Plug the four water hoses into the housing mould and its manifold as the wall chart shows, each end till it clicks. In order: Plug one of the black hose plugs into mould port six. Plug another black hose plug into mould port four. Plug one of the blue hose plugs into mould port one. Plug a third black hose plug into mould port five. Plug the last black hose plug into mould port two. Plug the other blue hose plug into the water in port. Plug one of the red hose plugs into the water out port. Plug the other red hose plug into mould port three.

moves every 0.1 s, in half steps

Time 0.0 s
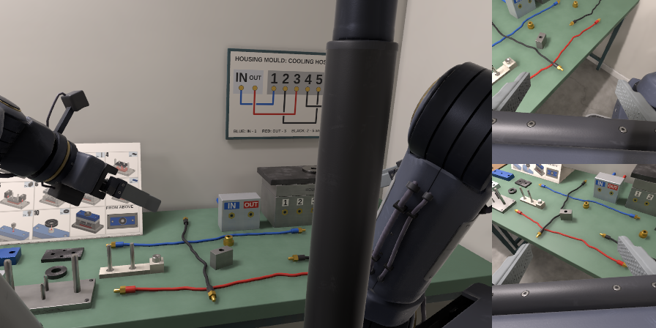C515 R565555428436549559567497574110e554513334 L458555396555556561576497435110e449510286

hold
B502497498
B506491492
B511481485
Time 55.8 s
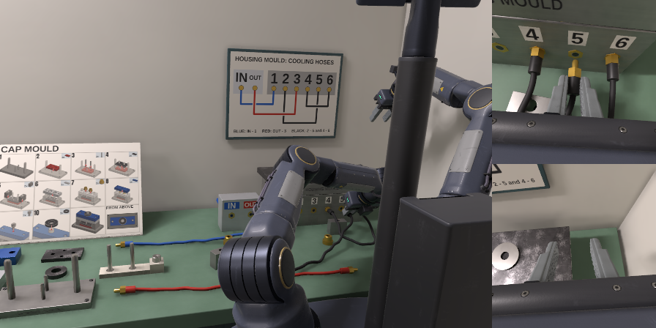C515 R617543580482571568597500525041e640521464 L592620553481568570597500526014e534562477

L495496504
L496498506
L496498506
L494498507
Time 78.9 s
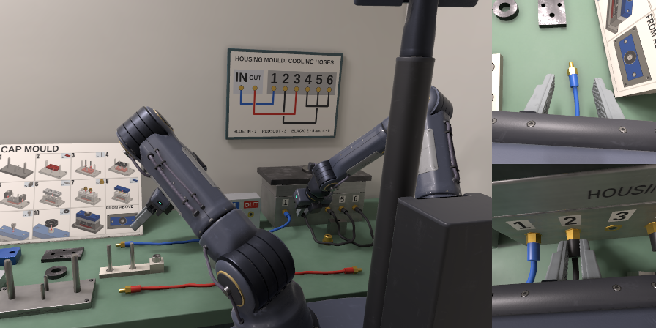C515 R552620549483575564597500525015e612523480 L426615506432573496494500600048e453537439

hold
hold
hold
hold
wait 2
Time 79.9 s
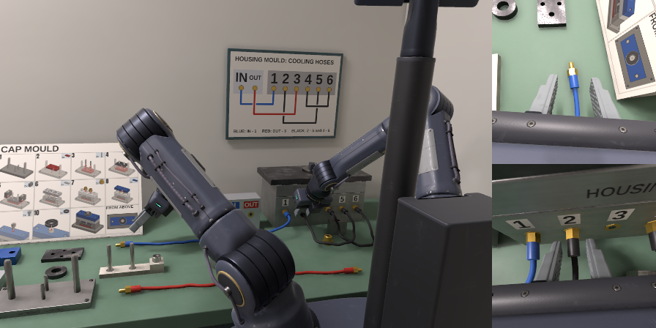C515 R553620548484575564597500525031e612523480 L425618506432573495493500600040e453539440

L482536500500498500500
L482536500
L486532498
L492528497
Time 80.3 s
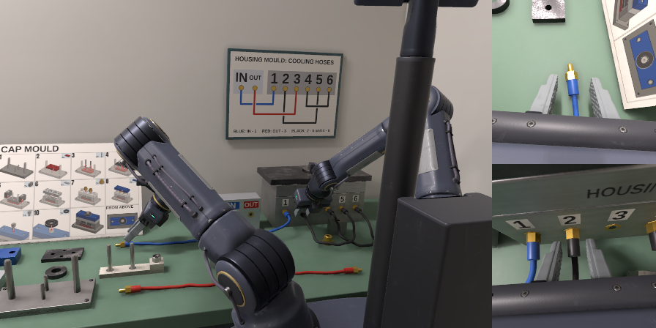C515 R553620549484575564597500525031e612523480 L421626506432573494492500600040e451543442

L497524499501498502500
L500518500
L502514499500500500500
L501508497
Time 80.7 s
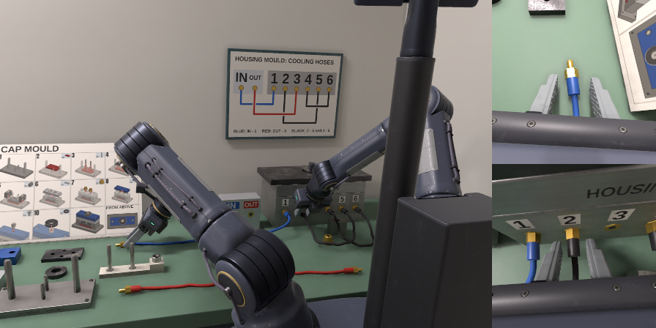C515 R553620549484575564597500525031e612523480 L420631506432573494491500600040e450546444

L501502497
hold
L502498499500500500460
hold
hold
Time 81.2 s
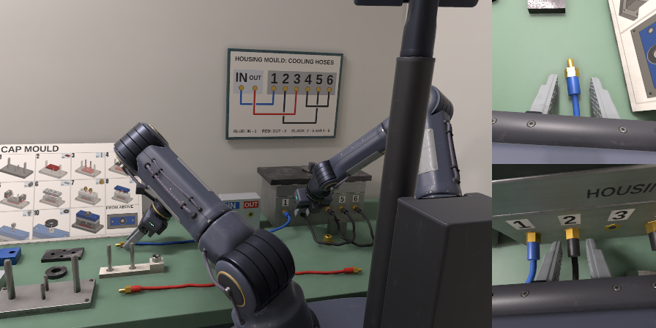C515 R553620548484575564597500525031e612523480 L420631506432573494491500600040e450546444

hold
hold
hold
hold
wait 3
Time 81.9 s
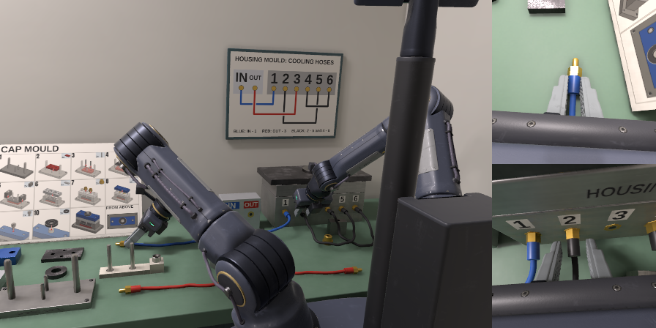C515 R553620548484575564597500525031e612523480 L420631506432573494491500600014e450546444

R504490494 L501488497
R505478487500500500504 L502476499500502500500
R508464481 L504456498502508499500
R513454476500502500509 L506440499500512500500
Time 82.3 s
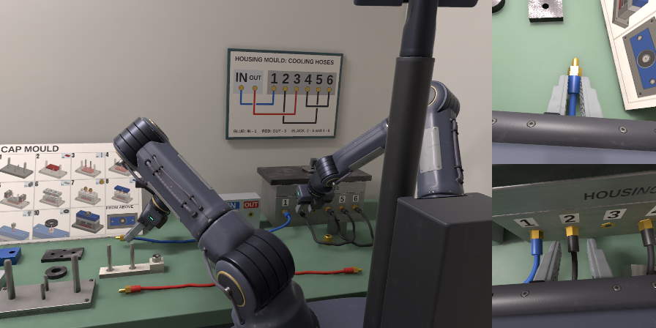C515 R553616546484575564597500525033e614521477 L420626506432573496494500600014e451543442

R520448468 L514422502500516500500
R526452461500500500500 L522414505500518500500
R530454460 L531404505500520500500e517456461
R527462463 L541404507500522500500e520460462
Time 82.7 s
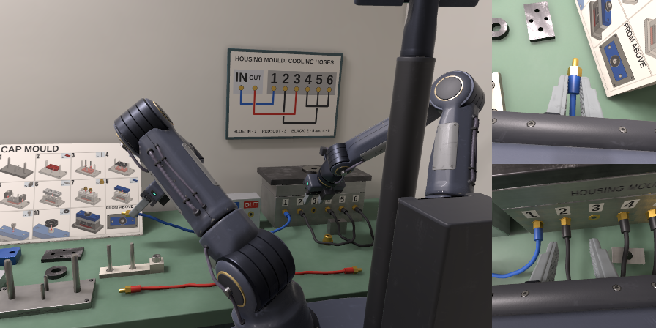C515 R559604538484575564597500524040e620515465 L426605508432573507510500600014e454533433

R518474474 L545408507501522502500e524460467
R512484483 L553412508500520500500e526464470
R506492490 L562414509500520500500e526468475
L568418508500520500500
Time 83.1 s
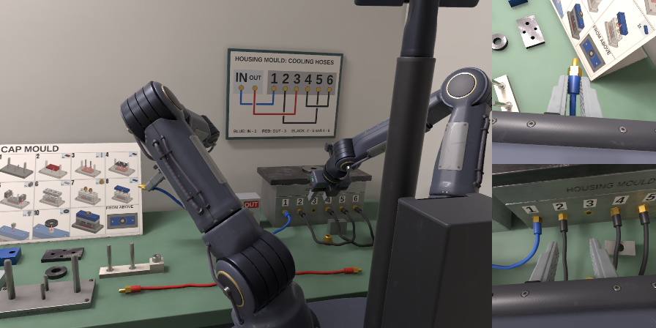C515 R561601535484575564597500524040e624513460 L438586510434573517525500597014e460524426

L570422509500522500500
L573420510500522500500
R502498499 L572424508500520500500
L577424508500520500500
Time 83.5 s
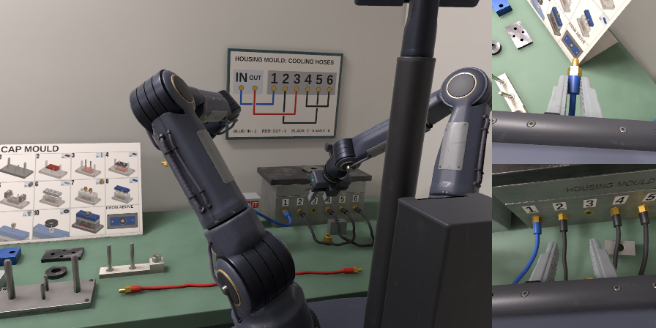C515 R561601535484575564597500524040e624513460 L454569512438573528541500591014e465519422

L578432505500520500500
L581446499500522500500
L588466494500522500500
L599484489500522500500
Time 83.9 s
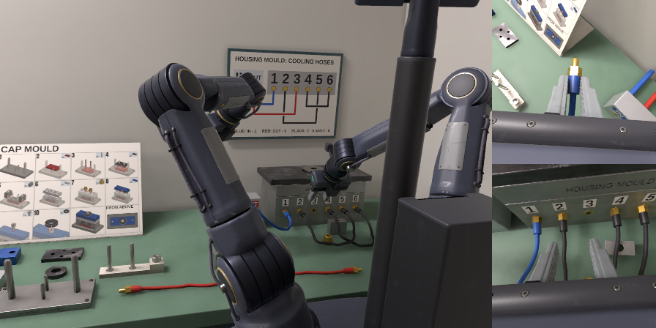C515 R561601535484575564597500524040e624513460 L473560512443573538555500583014e470516420

L601496485500520500500e511496508
L602504483500520500500e509498514
L604510482500522500500e512500516
L600514482500522500500e513500518
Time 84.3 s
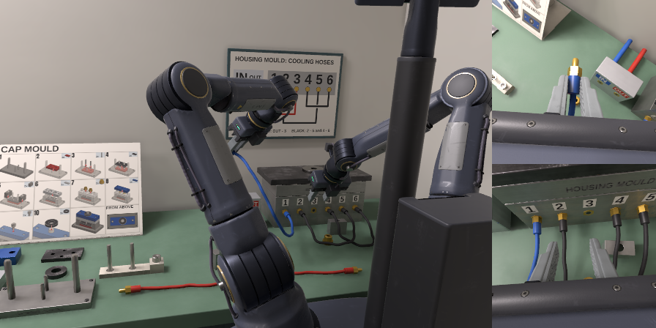C515 R561601535484575564597500524040e624513460 L495561509449573547568500573014e473515422

L579530485499520498500
L557550491499520498500
L533576495500522500500
L515592499502522499500
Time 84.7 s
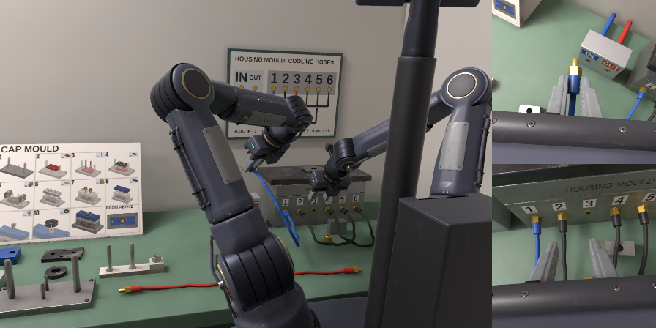C515 R562601535484575564597500524040e624513460 L506574508457573554579500562014e473516426

L504598503501522497500
L499598507499522498500e476522525
L492592517500522500500e473528533
L484586527500522500500e472532533
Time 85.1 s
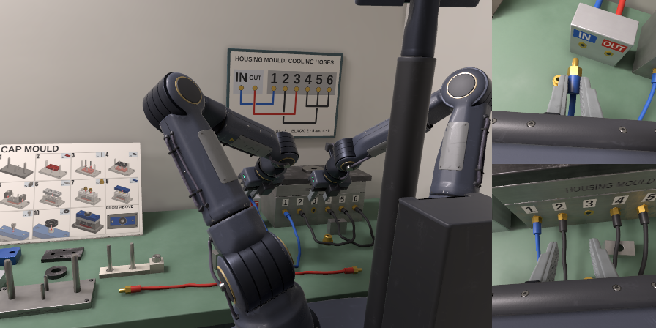C515 R561601535484575564597500524040e624513460 L505596511467573560588500548014e469520430

L476576538500522500500
L472568544500522500500
L475562545500520500500
L480558543502520499500
